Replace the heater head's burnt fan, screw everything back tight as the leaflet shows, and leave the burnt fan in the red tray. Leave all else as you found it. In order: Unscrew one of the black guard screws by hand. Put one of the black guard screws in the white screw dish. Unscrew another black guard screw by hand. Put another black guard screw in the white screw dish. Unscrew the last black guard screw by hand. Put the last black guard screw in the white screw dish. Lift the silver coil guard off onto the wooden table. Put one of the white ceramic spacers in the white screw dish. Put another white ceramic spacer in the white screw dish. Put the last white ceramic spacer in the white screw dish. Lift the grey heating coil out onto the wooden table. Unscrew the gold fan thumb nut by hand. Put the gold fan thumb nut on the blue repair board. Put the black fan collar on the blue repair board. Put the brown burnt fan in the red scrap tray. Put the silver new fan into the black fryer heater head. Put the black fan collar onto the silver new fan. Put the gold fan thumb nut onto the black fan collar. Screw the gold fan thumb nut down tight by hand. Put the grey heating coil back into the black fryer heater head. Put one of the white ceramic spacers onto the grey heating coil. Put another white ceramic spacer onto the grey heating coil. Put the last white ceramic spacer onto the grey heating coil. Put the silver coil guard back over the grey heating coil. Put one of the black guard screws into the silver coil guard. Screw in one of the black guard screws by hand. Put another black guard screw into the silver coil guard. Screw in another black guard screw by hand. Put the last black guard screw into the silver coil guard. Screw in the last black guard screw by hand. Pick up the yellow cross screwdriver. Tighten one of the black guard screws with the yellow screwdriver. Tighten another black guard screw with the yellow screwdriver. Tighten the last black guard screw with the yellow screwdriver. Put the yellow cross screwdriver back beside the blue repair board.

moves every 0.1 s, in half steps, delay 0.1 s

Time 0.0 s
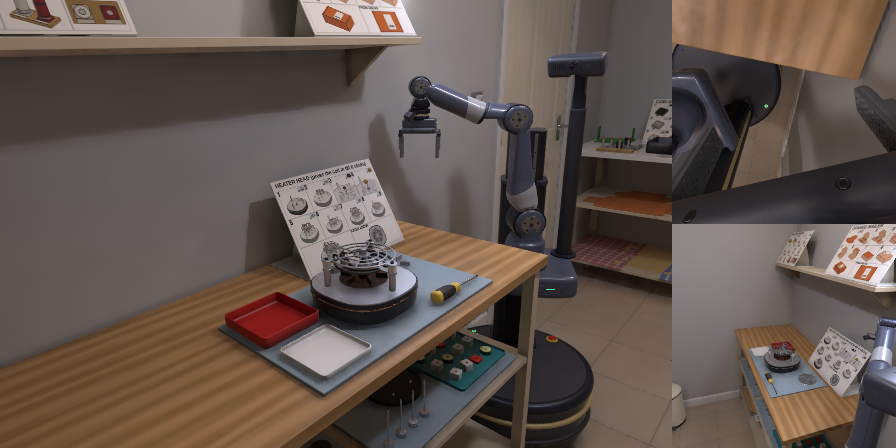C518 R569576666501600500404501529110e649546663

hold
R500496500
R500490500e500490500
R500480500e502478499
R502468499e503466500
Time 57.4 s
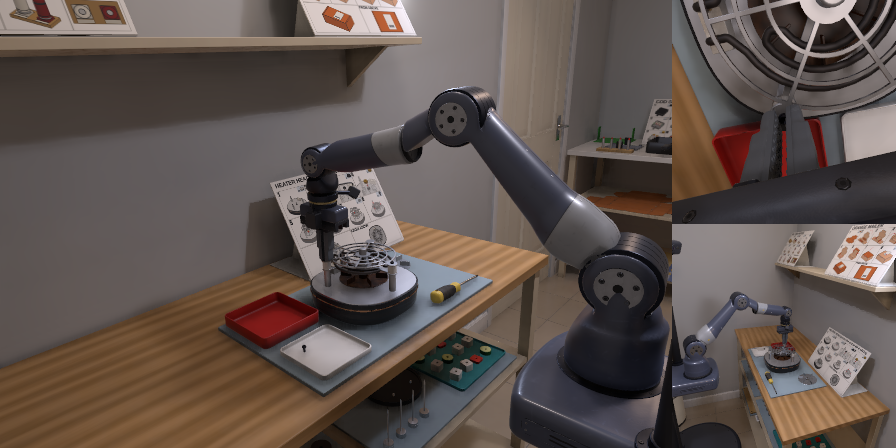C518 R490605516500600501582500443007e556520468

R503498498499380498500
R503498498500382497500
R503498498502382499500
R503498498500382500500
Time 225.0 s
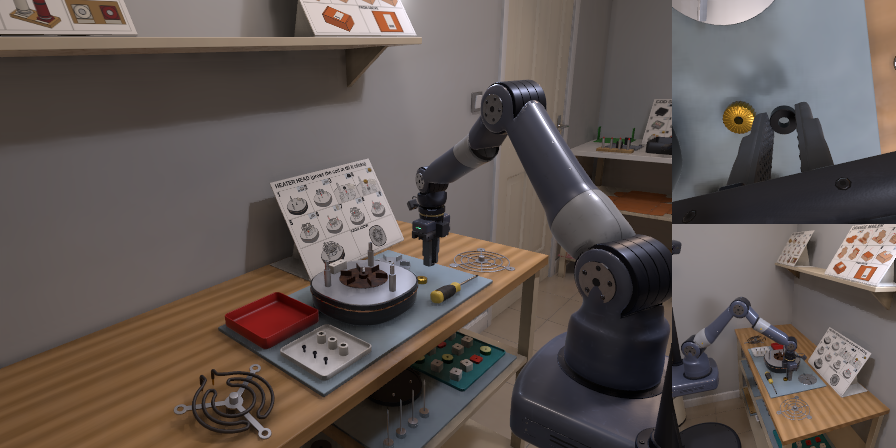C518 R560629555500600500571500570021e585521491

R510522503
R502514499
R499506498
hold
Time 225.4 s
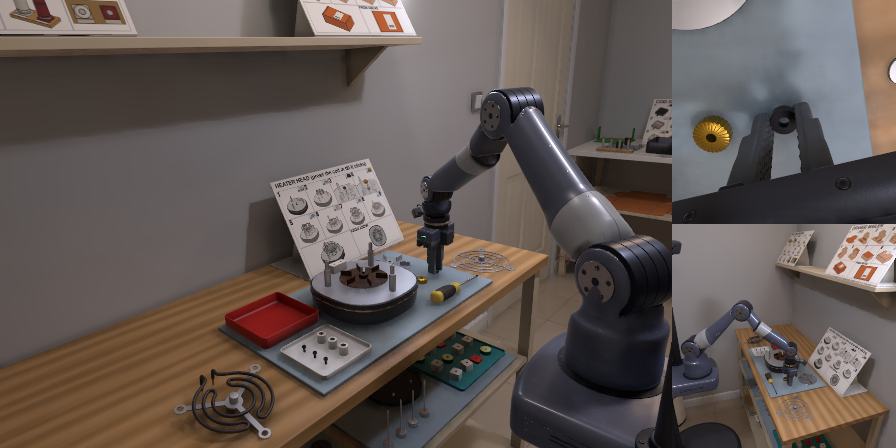C518 R562635556500600500571500570021e586524494

R502498499
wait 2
R500502497
R500504497
R500506497
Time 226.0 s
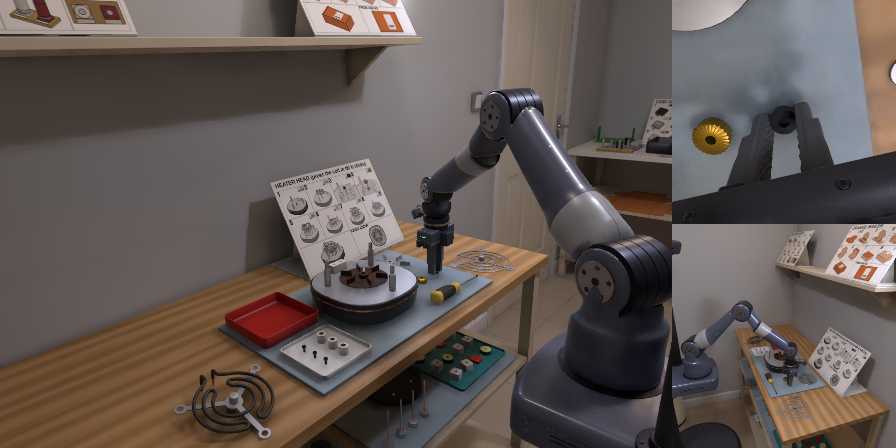C518 R562636556500600500571500570021e586524494

R502506499
R502506499
R502504499
R502498499
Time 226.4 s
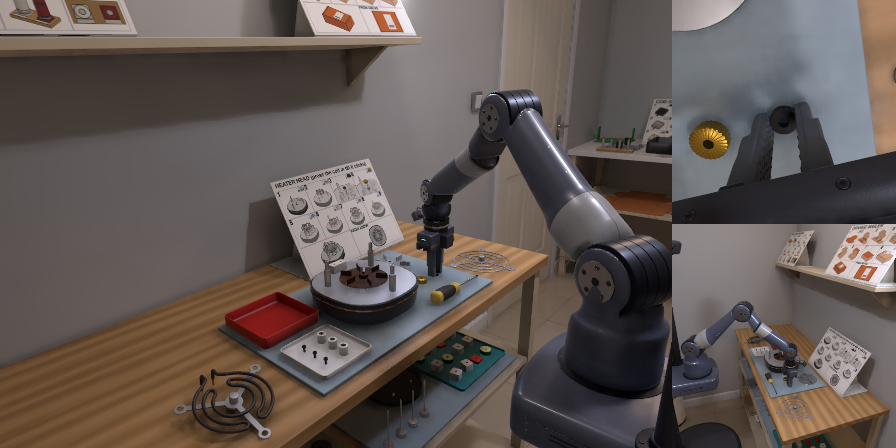C518 R562637556500600500571500570021e586524495

hold
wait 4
R500498497500500500511
hold
hold
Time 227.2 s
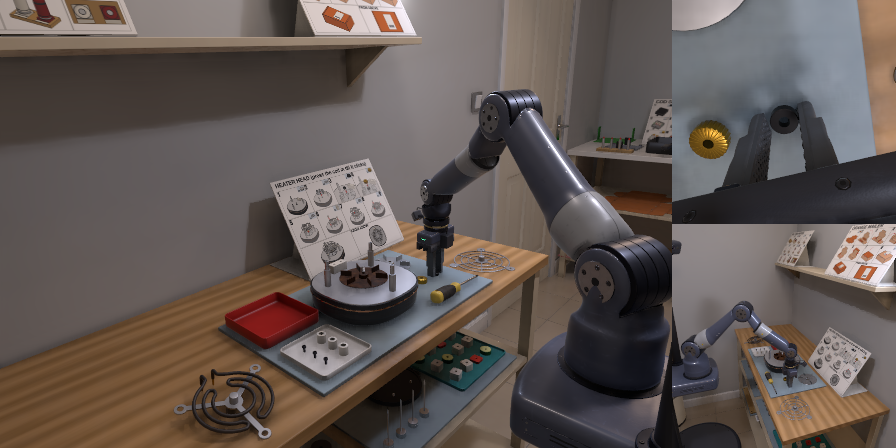C518 R562637556500600500571500570030e586524495

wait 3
R500492500
R500486500
R500474497
R496464495
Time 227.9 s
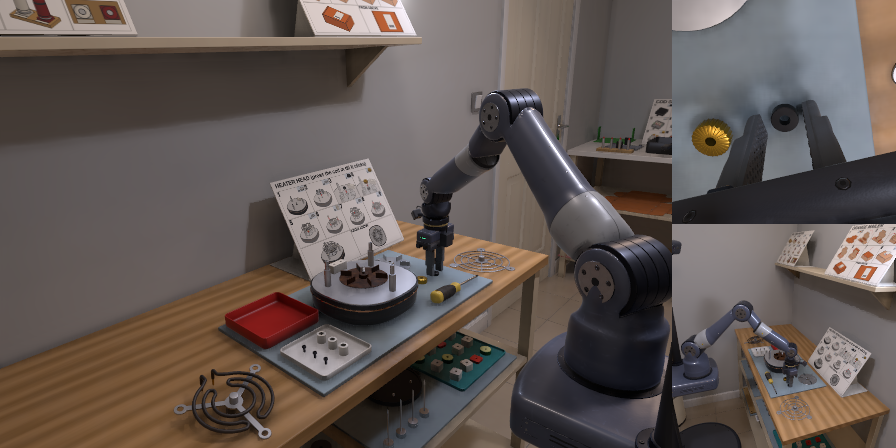C518 R562635556500600500571500570032e586524494

R486454488
R474448479500498500503
R460446470
R447446462
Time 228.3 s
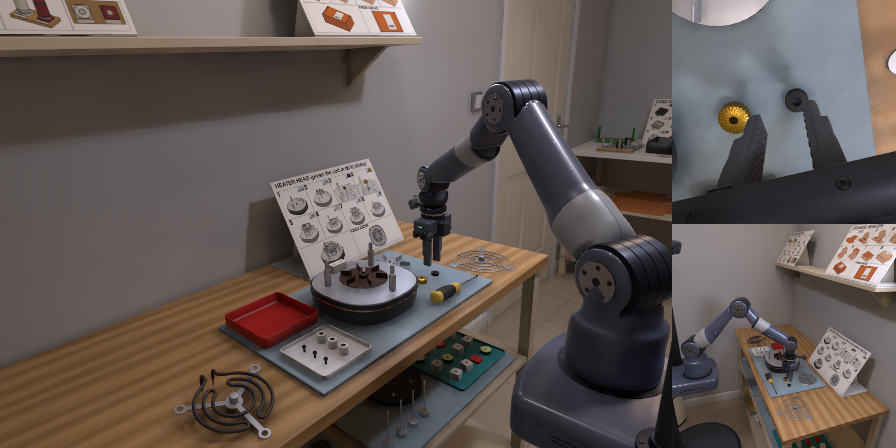C518 R559626554500600500571500571035e585519490

R438448457
R431448451
R429448448
R429450448
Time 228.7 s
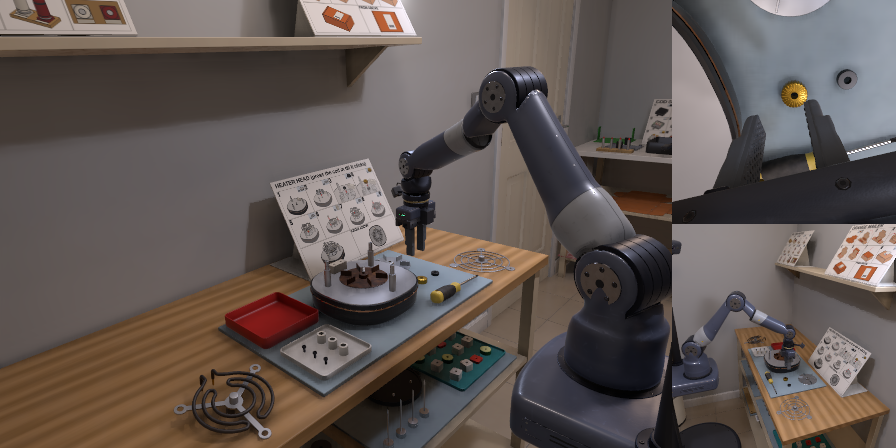C518 R545615545500600500571500571035e581513481

R427456449
R427466449
R426480448
R426492448
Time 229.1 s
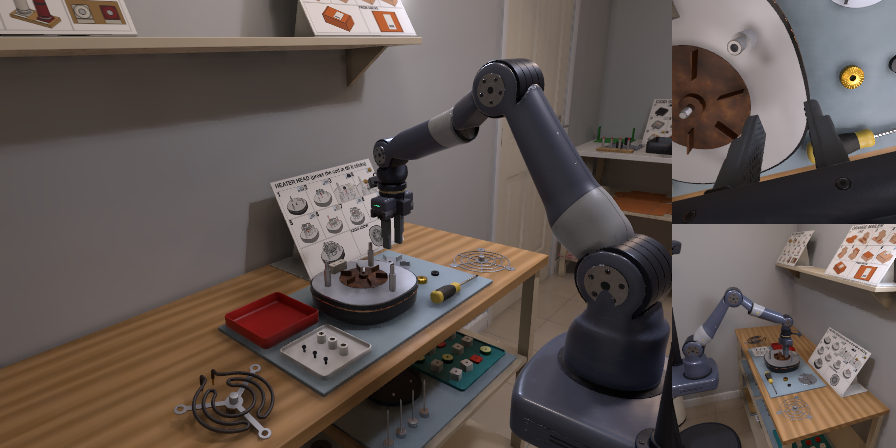C518 R529605534500600500571500571035e576510473

R436504455
R447510462
R462510473
R477506482
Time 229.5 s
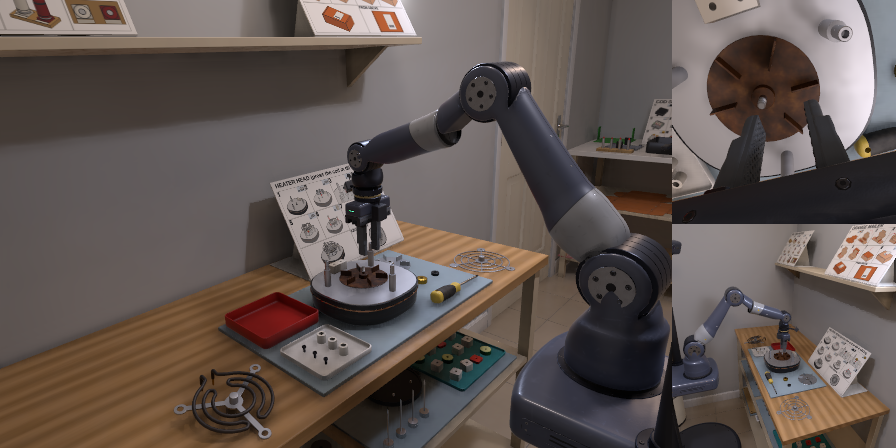C518 R515606524501600500571499571035e569511469

R491502492
hold
hold
R502506499500484503500
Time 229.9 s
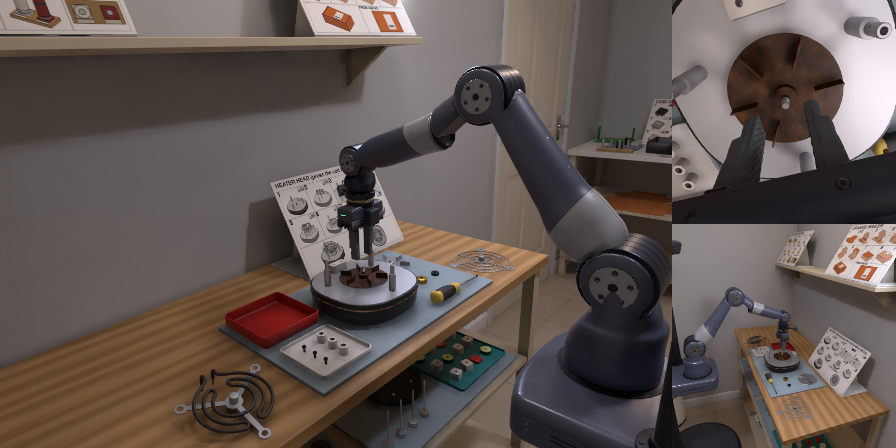C518 R511607521500600500571500571035e567512469

R503516498500468500500
R504528499500458500500
R504538499500452500500
R504540499500464500500
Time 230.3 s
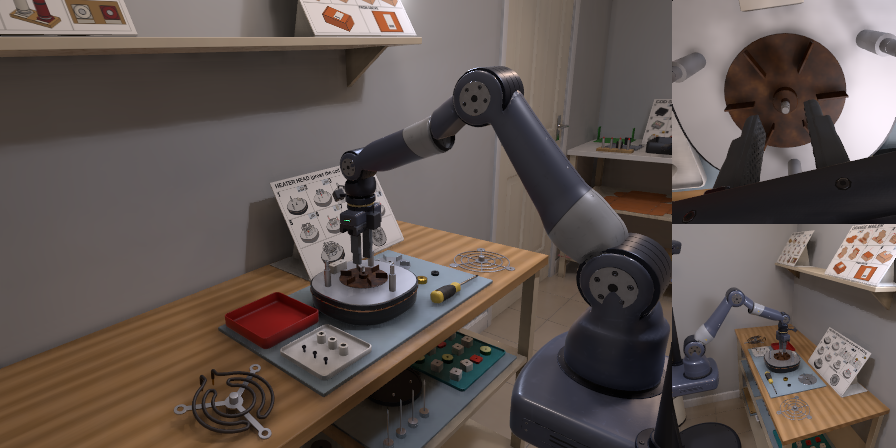C518 R512611521500600500555500584035e567513470

R503536500500482500500
R503528500500494500500
R503518498
hold
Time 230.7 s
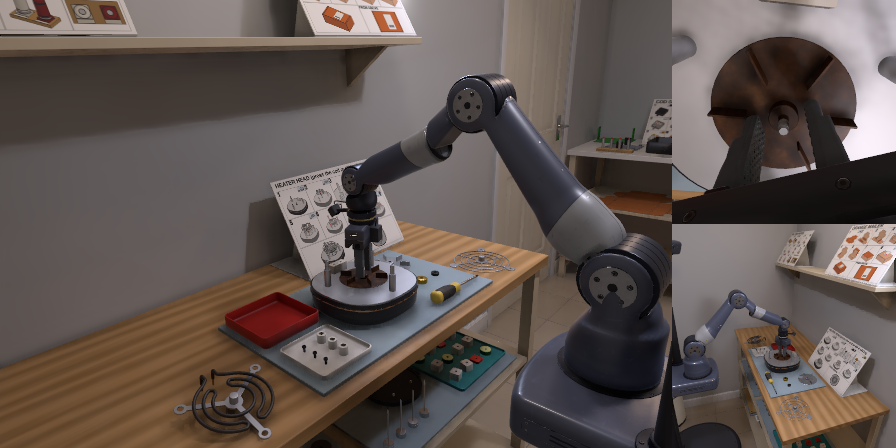C518 R512619521500600499539500592035e565516472

R502500499501500502465
hold
hold
hold
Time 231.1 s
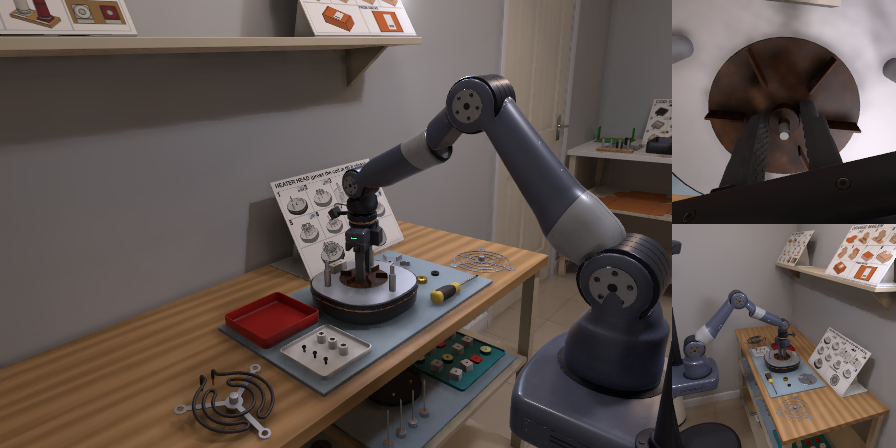C518 R512620521500600500539500592024e564516472

hold
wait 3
R502492499
R502484499
R502472499
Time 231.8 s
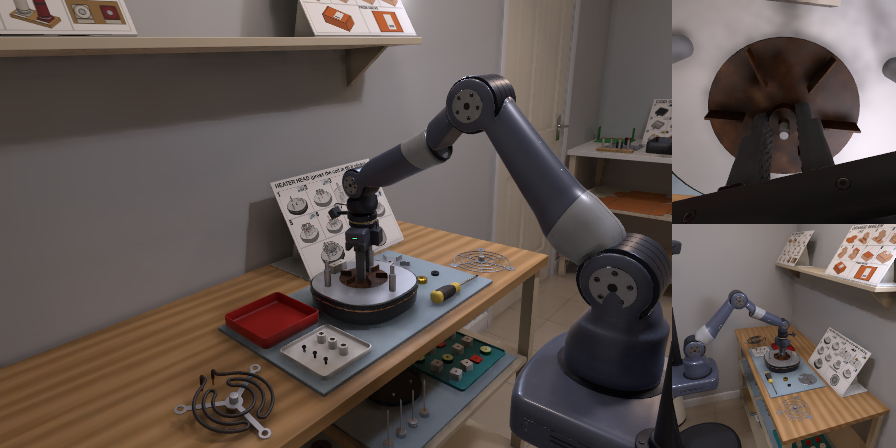C518 R512619521500600500539500592021e565516472

R502462499
R498452497
R491446494
R474448489
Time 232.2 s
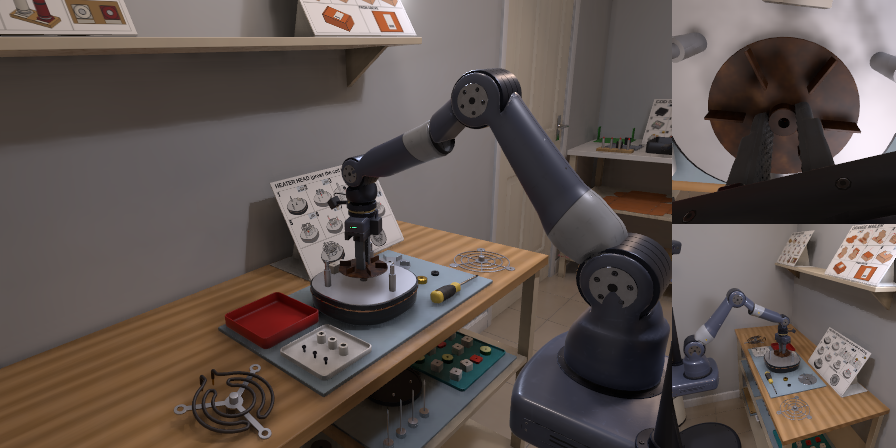C518 R512612521500600500539500592021e566513470

R458458481
R438470471
R424480465
R414490462
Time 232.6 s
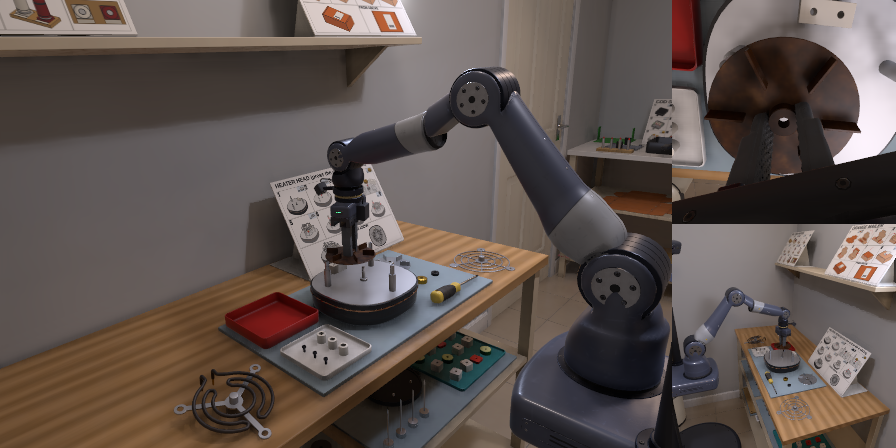C518 R502603517500600500539500592021e564513467

R410498460
R410506460
R415516463
R422532466
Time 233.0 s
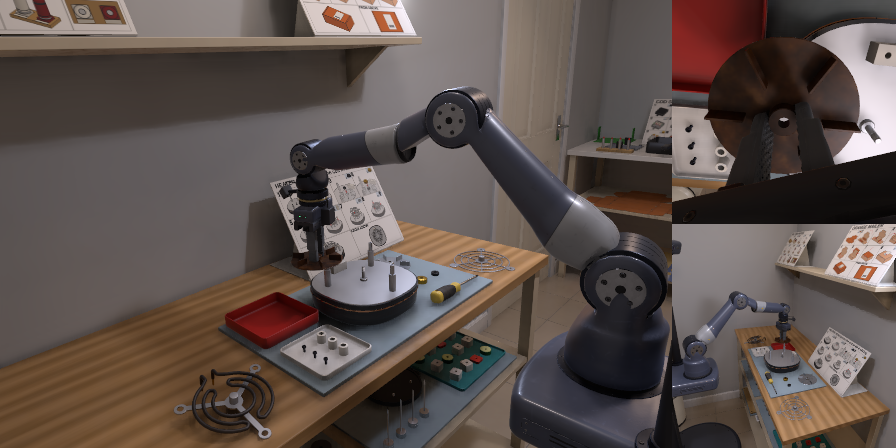C518 R483602509500600500539500592021e552522465

R429546468
R436560471
R444570475
R456566481
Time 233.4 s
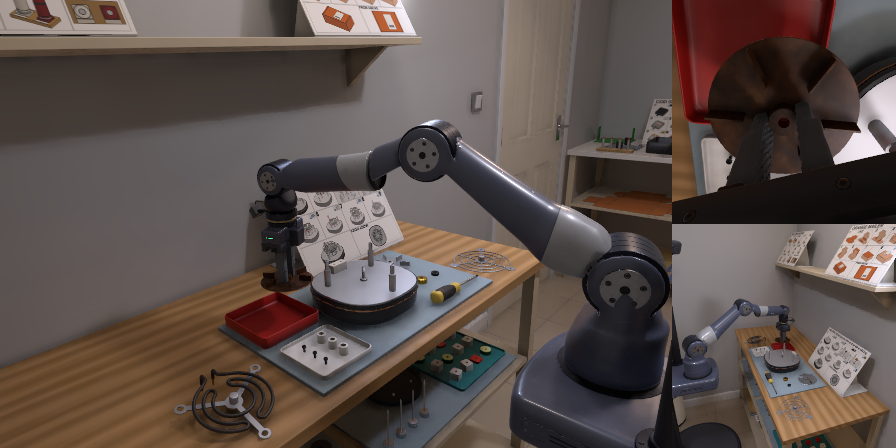C518 R466612501500600500539500592021e540536464

R466554485
R477538490498500501500
R488522494
R496510498
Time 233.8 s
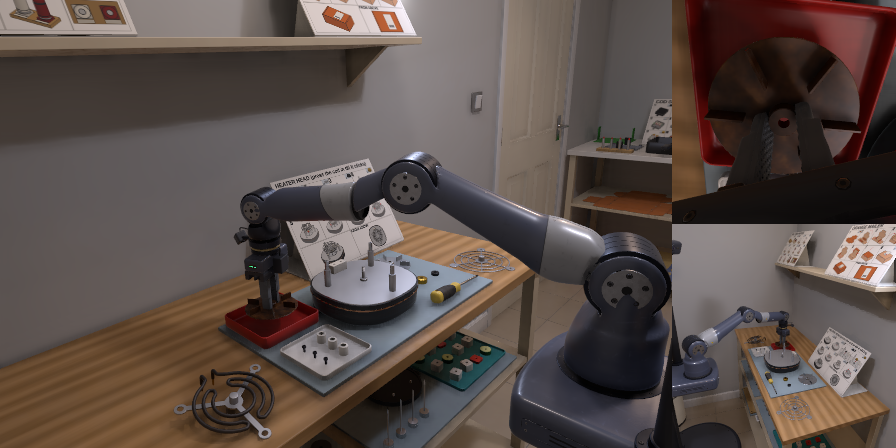C518 R458625498500600500539500592021e533549463

hold
hold
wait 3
R504498502
R505502504
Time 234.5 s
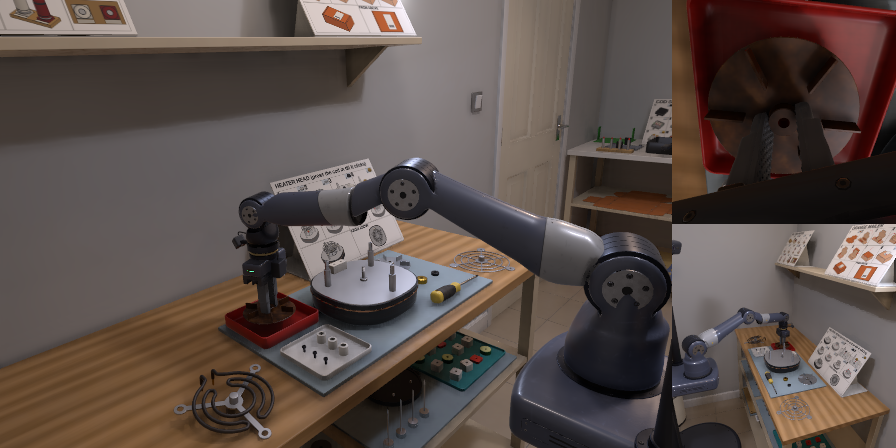C518 R457627498500600499539501592021e533550463

R506504505
R506506505
R505506504
R504508502
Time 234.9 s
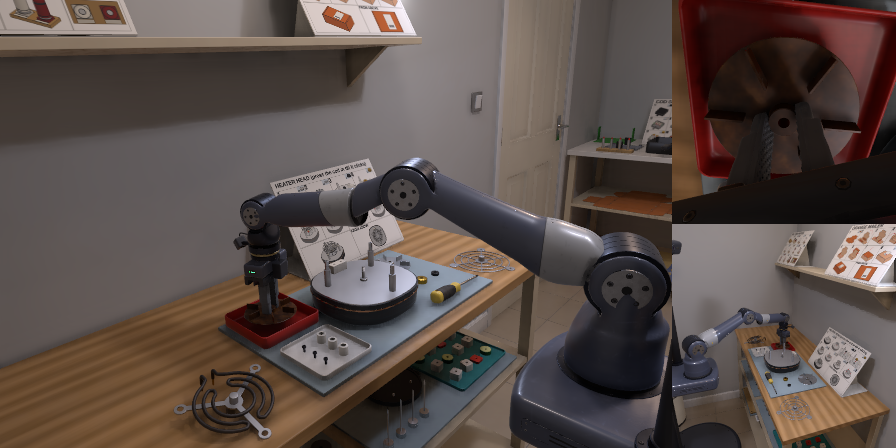C518 R457628499500600499539501592021e533551464

R504508502
R503508500
R503508500
R503508500
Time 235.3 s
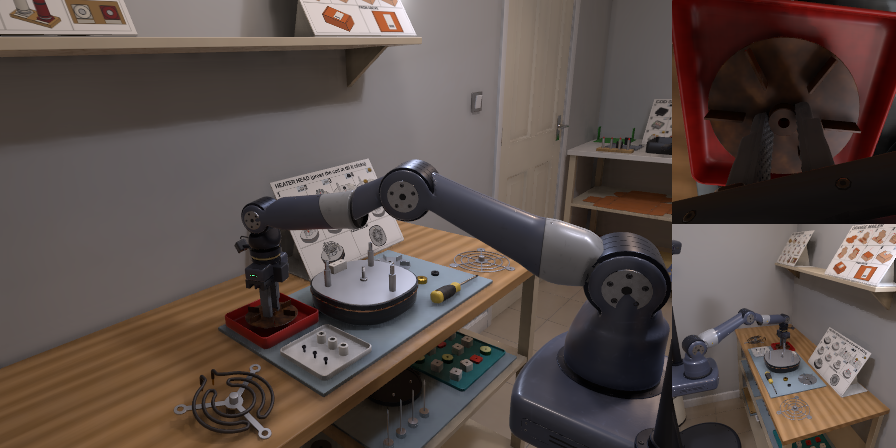C518 R458630499500600499539501592021e533551464

R503508500
R503508500
R502508499
R502508499
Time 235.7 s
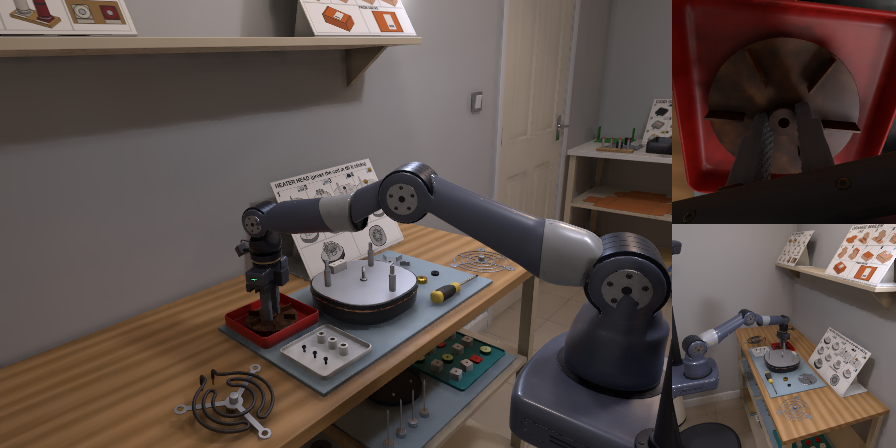C518 R458633499500600499539501592021e532553465

R503506500
R503506500
R503506500
R503506500
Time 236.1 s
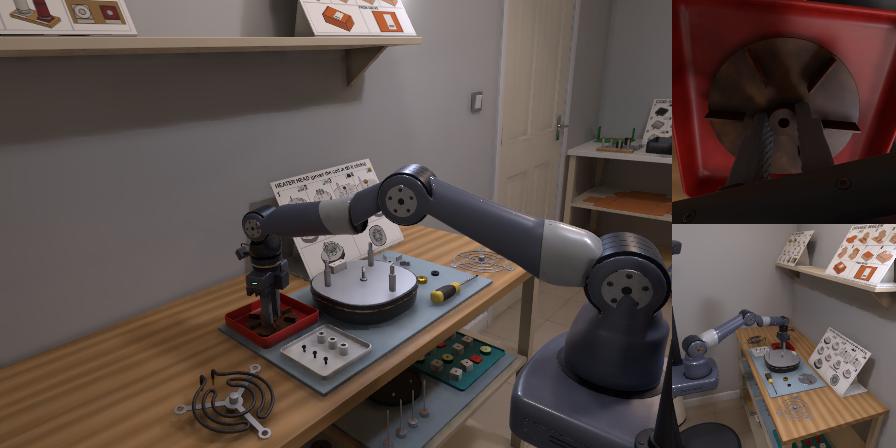C518 R458635499500600499539501592021e532554465

R503498500
hold
hold
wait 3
R503498500500500500513
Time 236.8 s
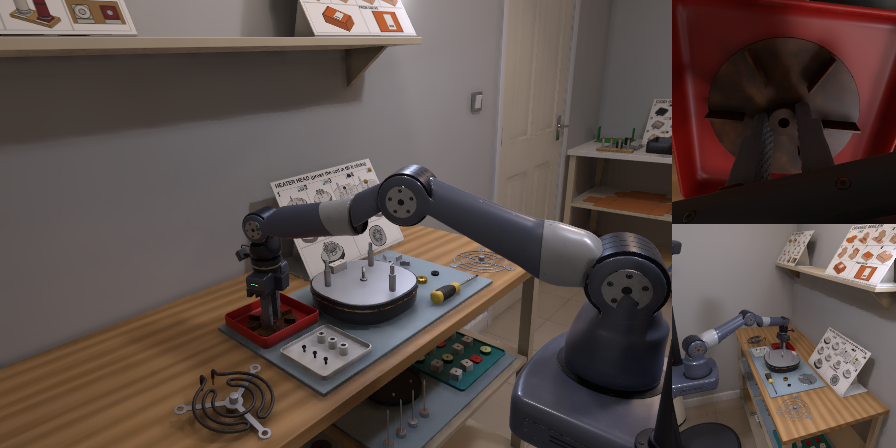C518 R458635499500600500539500592021e532554465

hold
hold
hold
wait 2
R503490498
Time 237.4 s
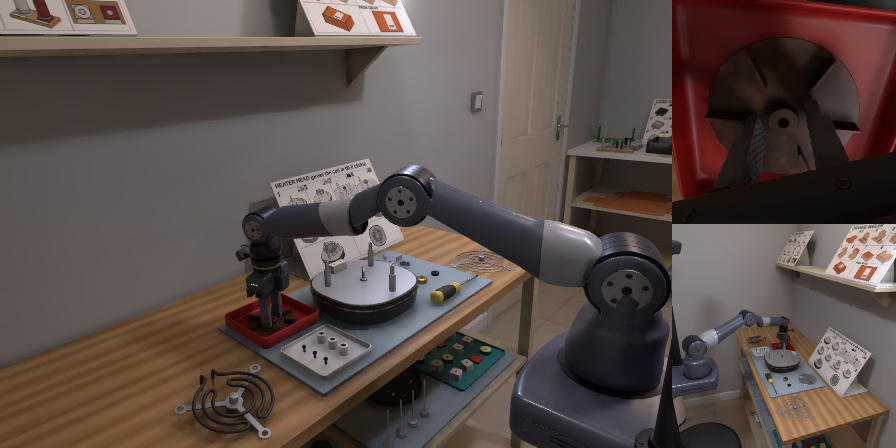C518 R458635499500600500539500592034e532554465

R504482499
R504470502
R508460507
R518446514500502500500
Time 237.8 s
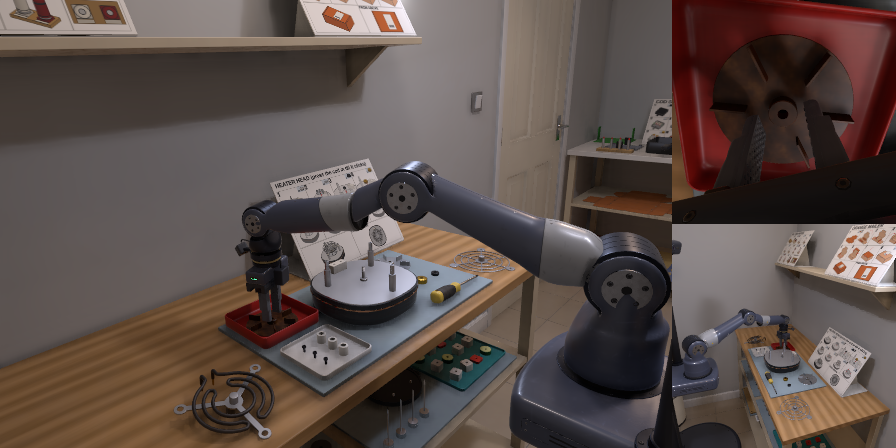C518 R458631499500600500539500592034e532552464

R528438524500504500500
R539432536500506500500
R549432546500508500500
R558432554500510500500
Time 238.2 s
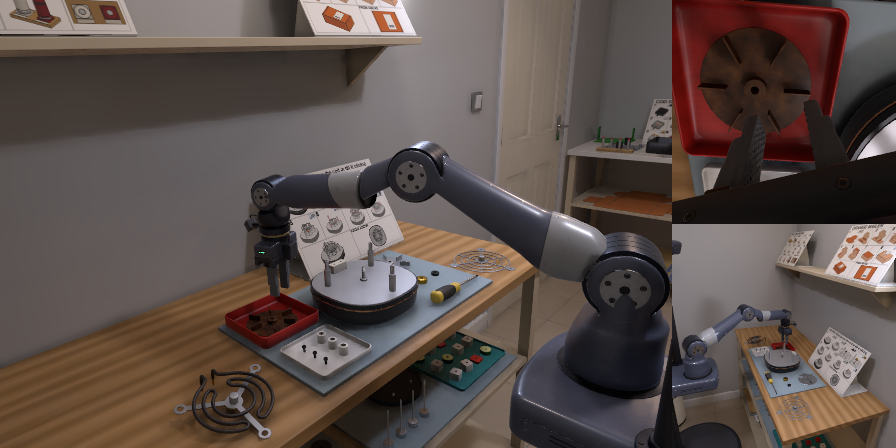C518 R464617506500600500542500591034e537543466

R563436558500510500500
R568446564500510500500
R570460567500510500500
R573474571500510500500
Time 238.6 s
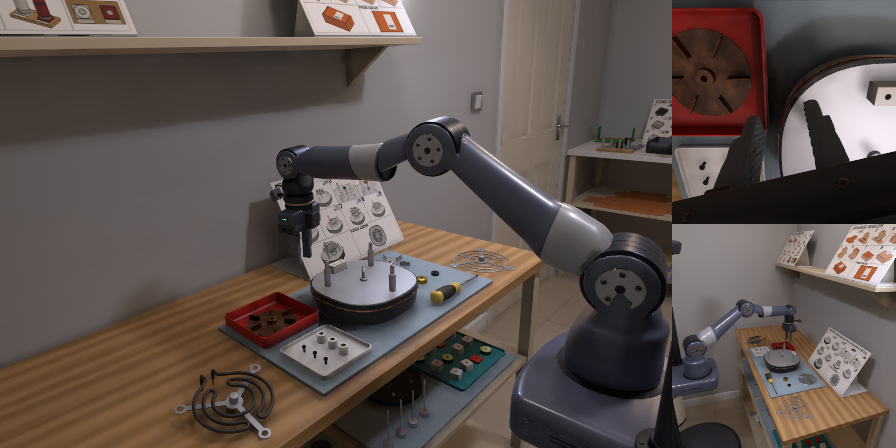C518 R478605519499600500549501587034e546533471

R577484573502510499500
R579494576502510499500
R580498577500510500500
R580498577500510500500
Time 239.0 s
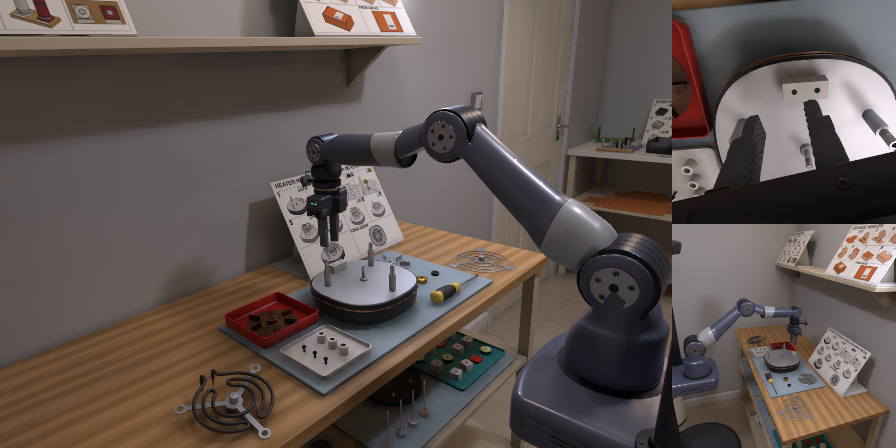C518 R494602536500600500555500583034e555529478

R579500576500510500500
R577508573502510499500
R574518572502510499500
R571530569500510500500
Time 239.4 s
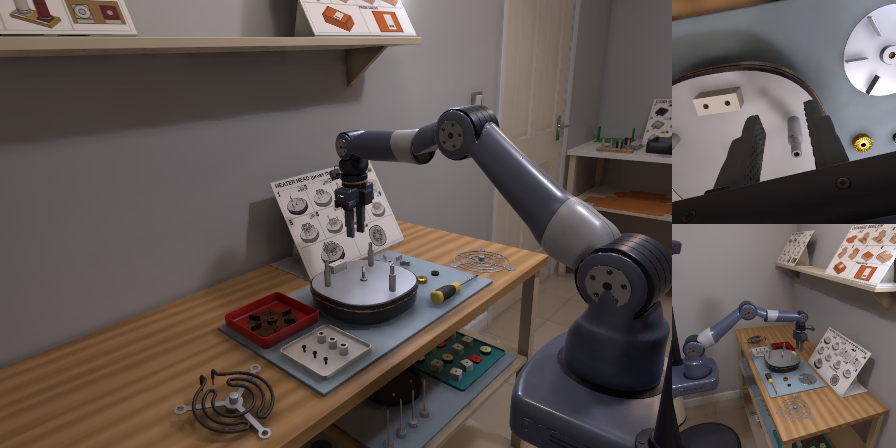C518 R511604552500600500562500579034e562530486

R568544564500510500500
R564554562502510499500
R560560557502508499500
R552554549500508500500
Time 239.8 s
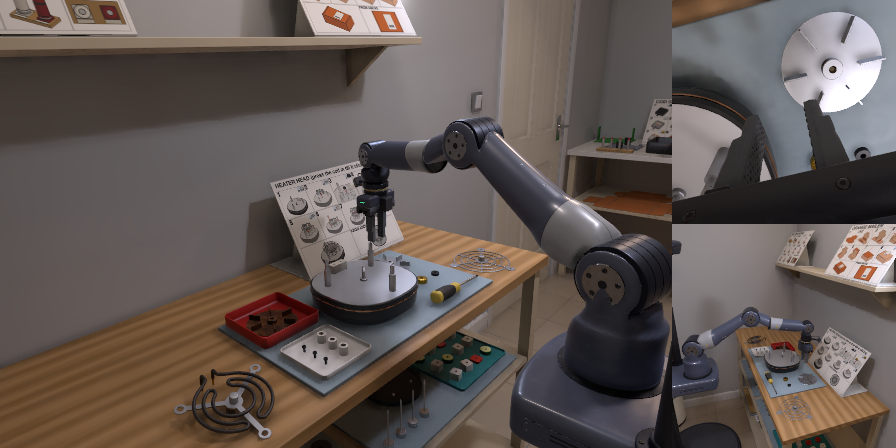C518 R525614567500600500567500574034e568537495

R542544539500508500500
R530532527
R520520517
R510508507501502502500
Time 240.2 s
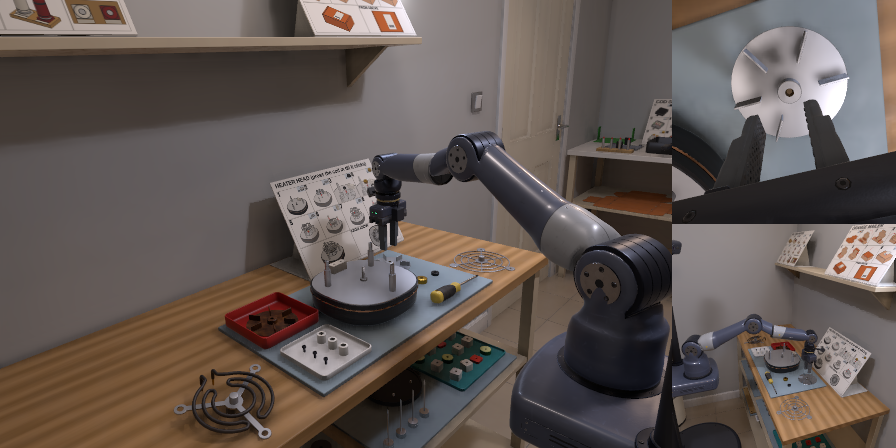C518 R533623575500600500570500571034e571545502

hold
hold
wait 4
R499498498
hold
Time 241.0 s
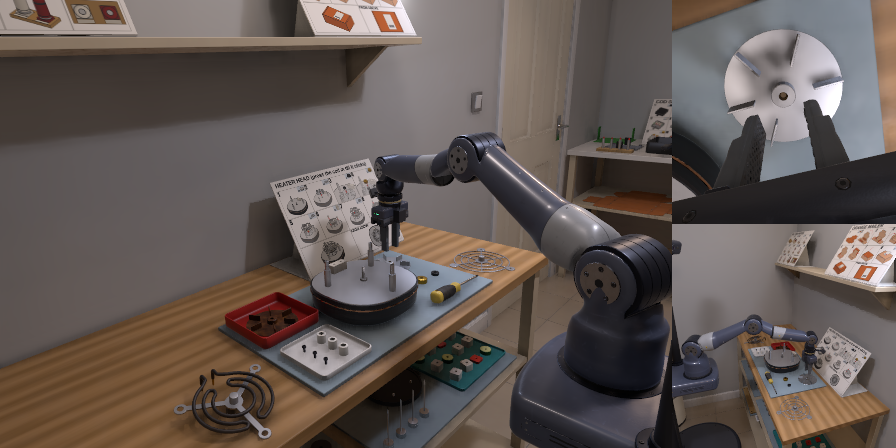C518 R534624576499600500571500570034e572546502

hold
hold
R502506499500514500500
R502514499500530500500
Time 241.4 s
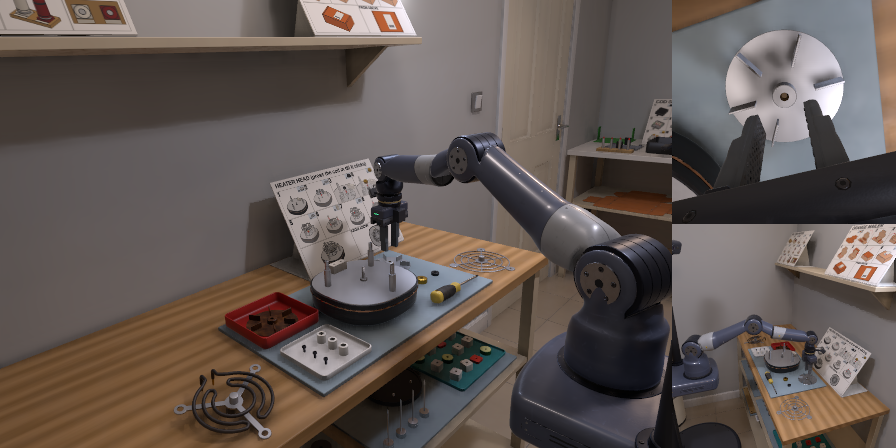C518 R533624576499600500572500569034e572546502

R500526500500542500500
R500536500500548500500
R500540500500536500500
R502534499500518500500
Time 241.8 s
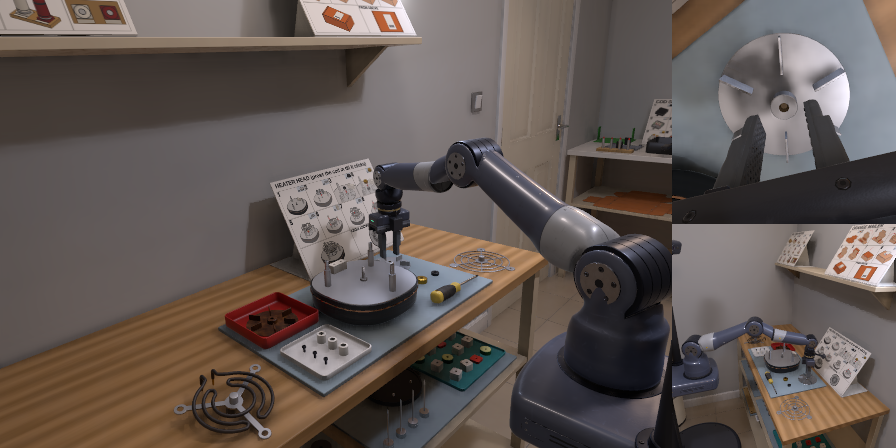C518 R533631576500600500590500544034e571549503

R502526499500506500500
R502516499500502500500
hold
R502500499500500500466
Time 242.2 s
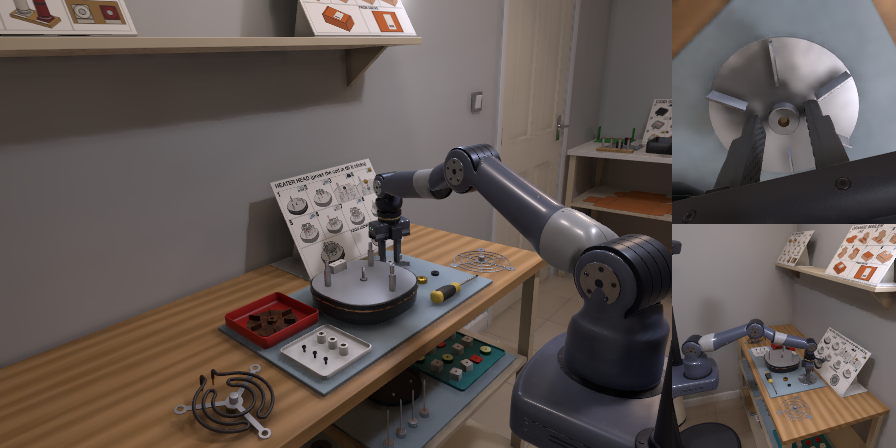C518 R533636576500600500592500539034e571552504

hold
hold
hold
hold
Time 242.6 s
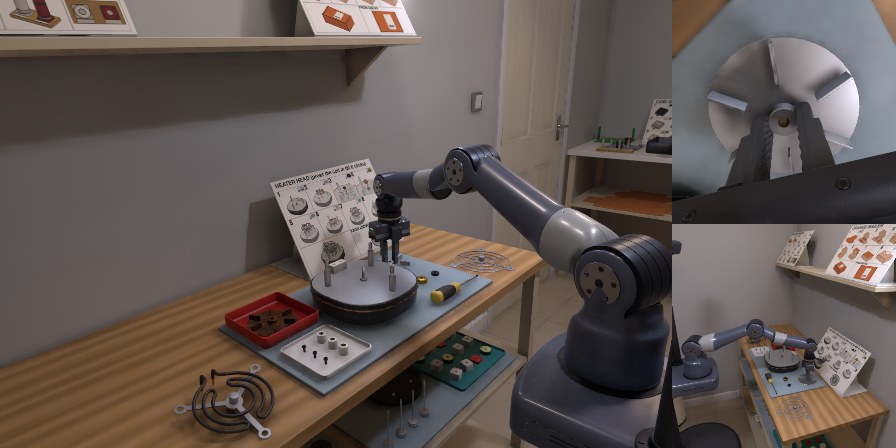C518 R533636576500600500592500539022e571552504

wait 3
R502492499
R500482497
R499468496
R497456490500498500500
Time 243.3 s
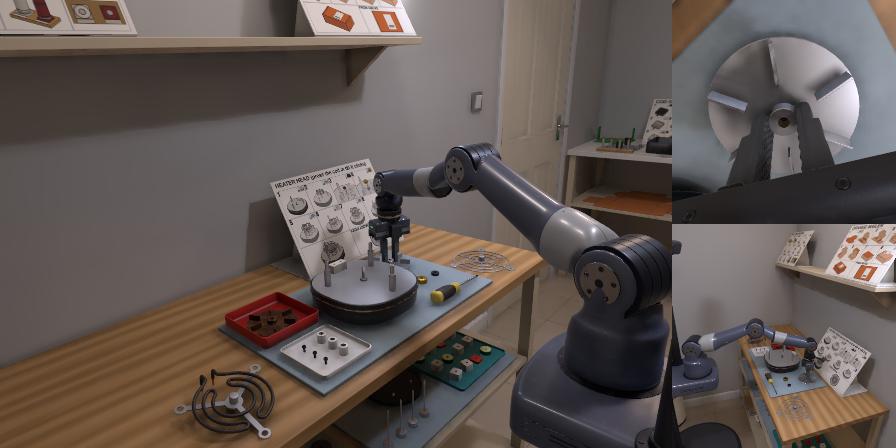C518 R533634576500600500592500539021e571551504

R494438482500494500500
R491424472500492500500
R486414461500490500500
R483414450500488500500
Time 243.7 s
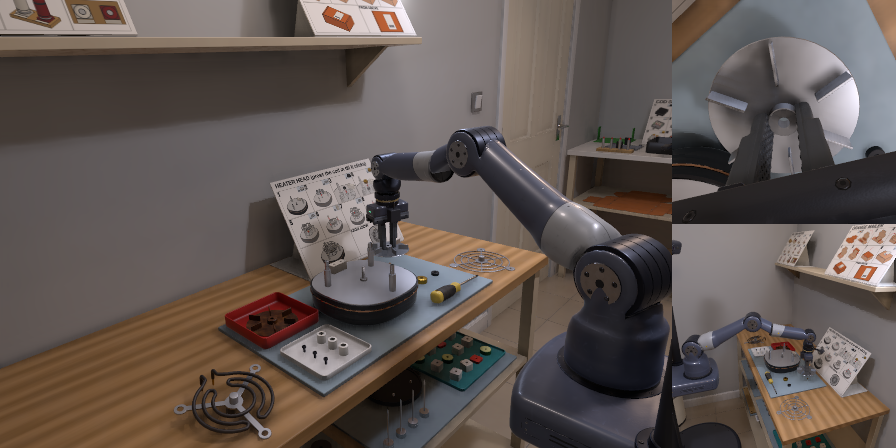C518 R531620571500600500590500543021e571542500

R477422440500486500500
R475432429500484500500
R470452420500484500500
R466468411500484500500
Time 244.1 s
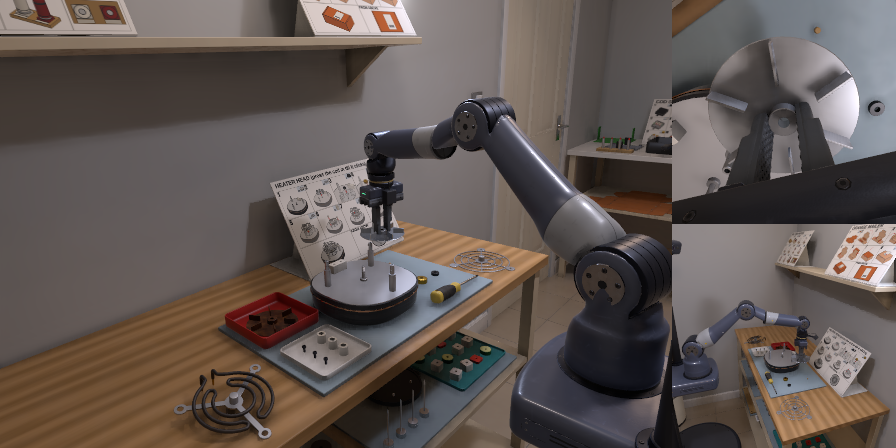C518 R526604558500600501585500553021e571527490

R463484403499484498500
R462494399498484501500
R463506403498486501500
R468516414500486500500
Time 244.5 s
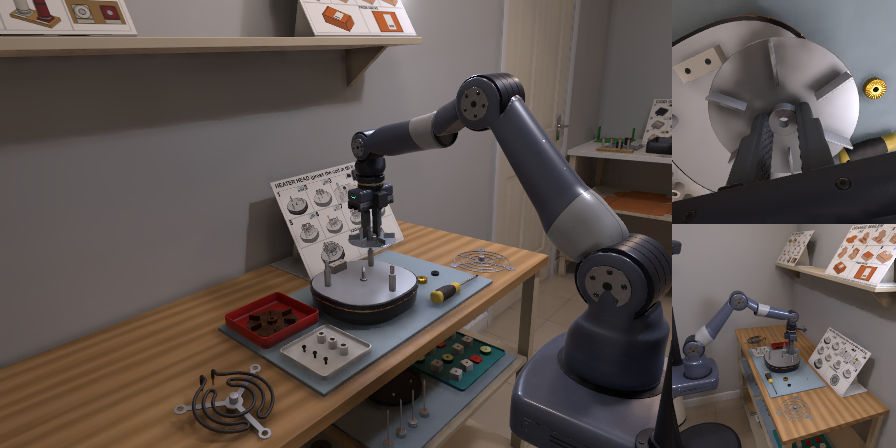C518 R518602536500600501578500563021e570516477

R476524431500486500500
R482526449498490501500
R489524468498494501500
R497522482500496500500
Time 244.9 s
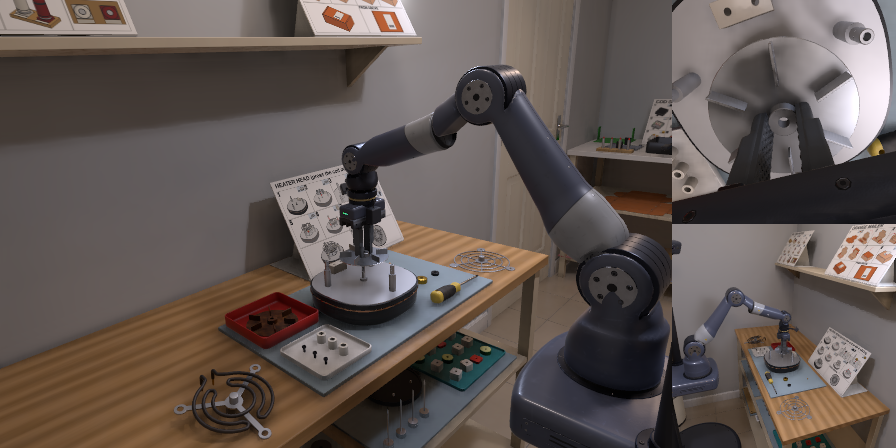C518 R512607523500600500572500569021e568512470

R500512493
R502502499500498500500
R503498500
hold
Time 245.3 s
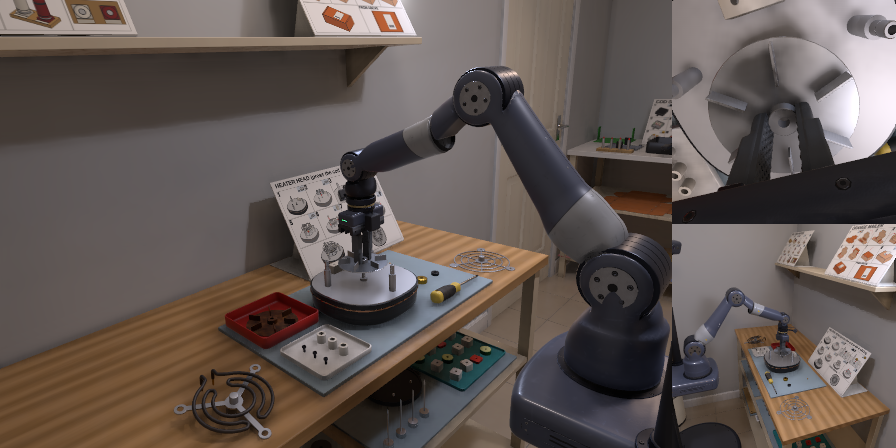C518 R512610521500600500571500571021e567512469

hold
hold
hold
R503498500
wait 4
R503502498
R503506498
R502508499
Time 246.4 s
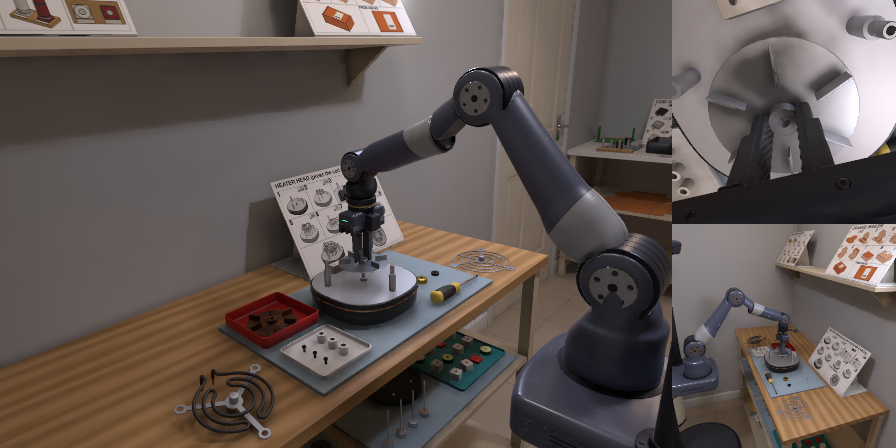C518 R512610521500600500571500571021e567512469

R502510499
R502510499
R502508499
R502508499
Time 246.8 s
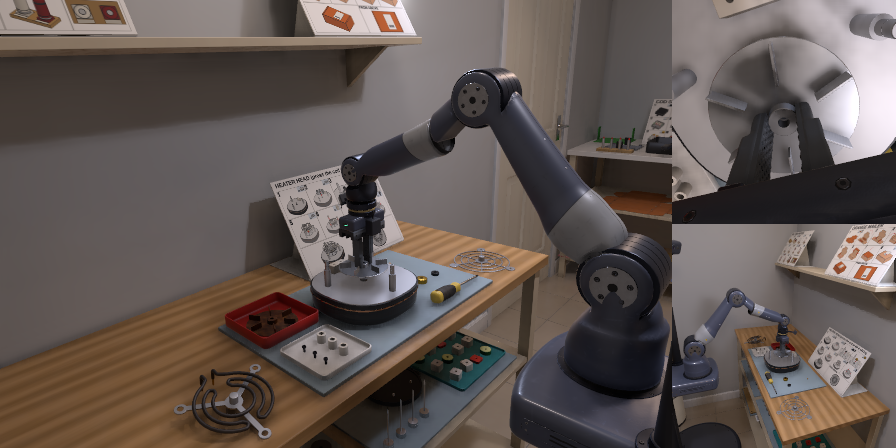C518 R512613521500600500571500571021e566513470

R503508500
R503508500
R502510499
R502510499
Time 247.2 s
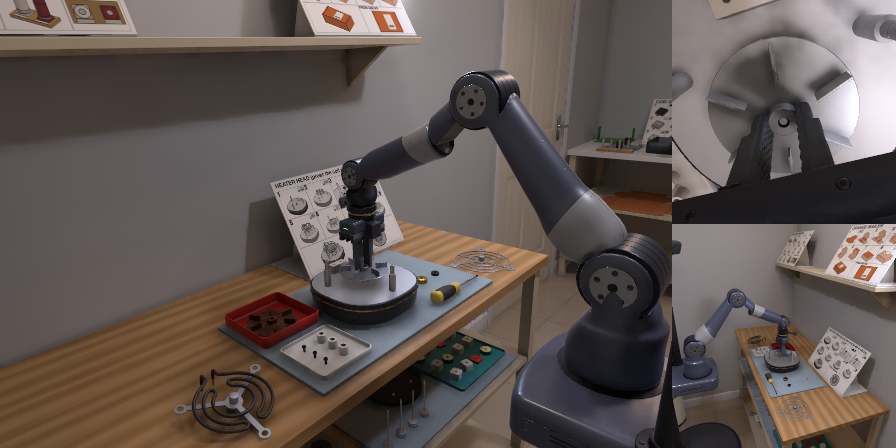C518 R512615521500600500571500571021e566514470

R502508499
R504508499
R503508498
R502508499
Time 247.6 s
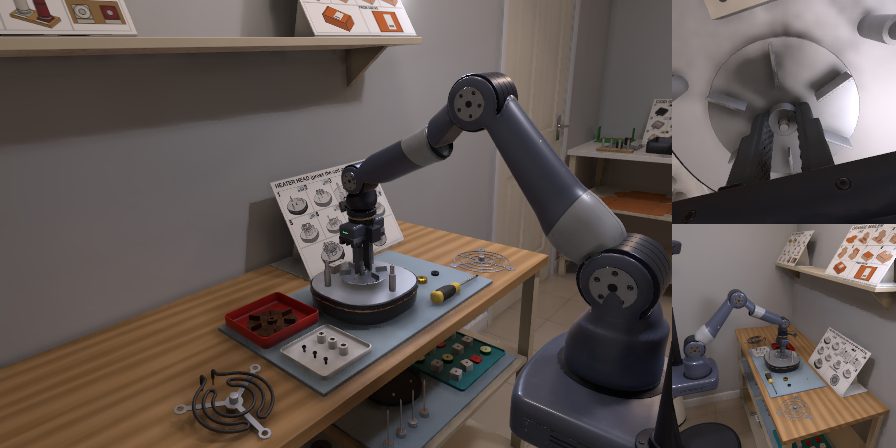C518 R512617521500600500571500571021e565515471

R502510499
R503510500
R503508500
R502508499
